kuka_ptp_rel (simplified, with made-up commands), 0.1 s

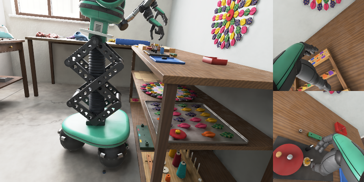R joints 114 6 -106 115 68 -92 127, 383 72 920, 0 1 -100, 96 -28 0, 38, tips 15 20 124, 23 73 125, 7 73 125, -10 41 66, -21 39 59. L joints 30 58 13 117 60 -100 16, 468 392 1051, 0 0 -100, -100 0 0, 96, tips 15 12 123, 21 -106 124, 4 -106 125, -13 -107 122, -28 -104 102. Torso joints 231. Base. Camera 119 -1169 916, 12 94 -31, 99 -10 9

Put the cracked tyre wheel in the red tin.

R: PTP_REL {A1 -0.15, A2 -0.22, A3 -0.19, A4 -0.18, A5 -0.09, A6 -0.18, A7 0.34}
R: GRIP(37.9)
